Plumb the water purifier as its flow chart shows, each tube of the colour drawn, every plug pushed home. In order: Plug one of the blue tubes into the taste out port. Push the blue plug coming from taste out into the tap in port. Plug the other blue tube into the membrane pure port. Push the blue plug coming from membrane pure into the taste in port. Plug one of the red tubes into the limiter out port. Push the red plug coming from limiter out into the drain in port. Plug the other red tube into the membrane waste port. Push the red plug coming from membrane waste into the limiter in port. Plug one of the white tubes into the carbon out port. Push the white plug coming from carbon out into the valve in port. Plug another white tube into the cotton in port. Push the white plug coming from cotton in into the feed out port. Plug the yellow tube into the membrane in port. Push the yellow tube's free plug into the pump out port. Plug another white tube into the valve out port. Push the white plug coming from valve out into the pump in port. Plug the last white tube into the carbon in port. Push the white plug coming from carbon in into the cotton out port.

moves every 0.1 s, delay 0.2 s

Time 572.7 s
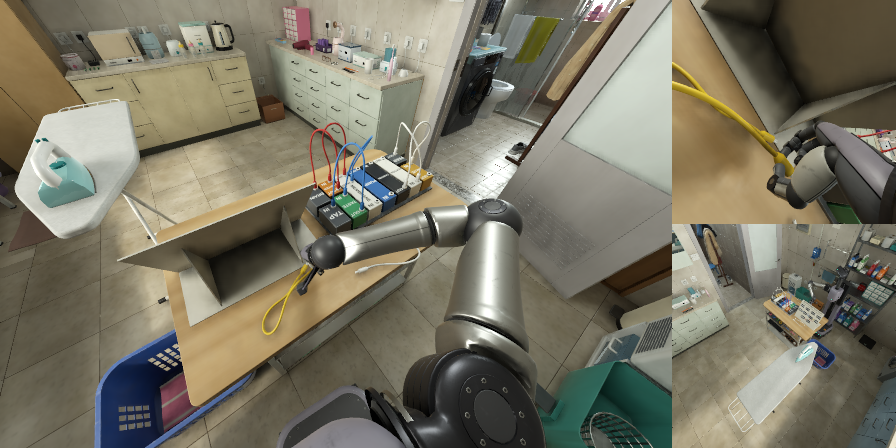C548 R486638333515599501437509578003t513527590i516547592m505538553r492536547e567570314 E472548

R507463501477504506500
R507464501477504507500
R507464501477504507500
R507464501477504508500
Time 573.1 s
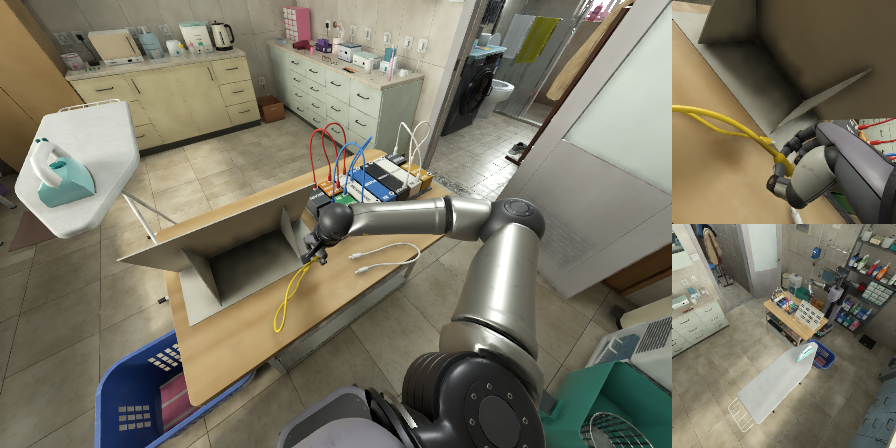C548 R488626333508597476440524576003t514527590i515547592m505538553r492536547e572567311 E472548

R507464501477504507500
R507464501478504508500
R507464500478504508500
R508463500479505508500
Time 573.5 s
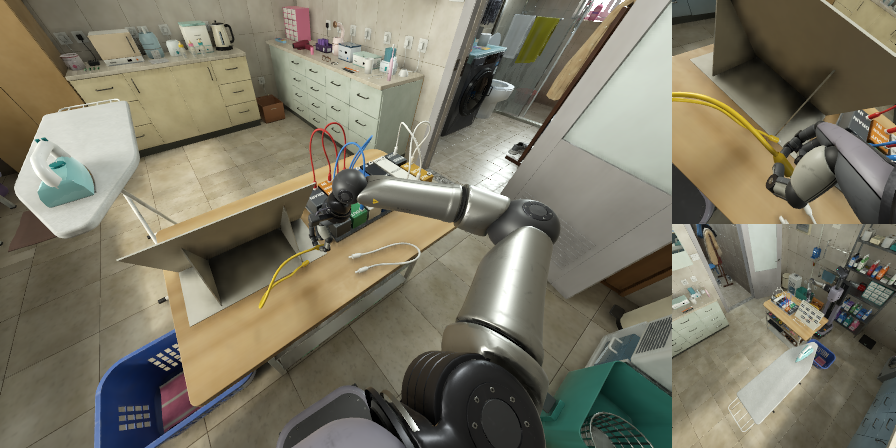C548 R490613333498587451441539571003t514527590i515547592m505538552r492536547e575566309 E472548

R510459500480508508500
R511454499482512508500
R513448498485515507500
R514443497487517507500
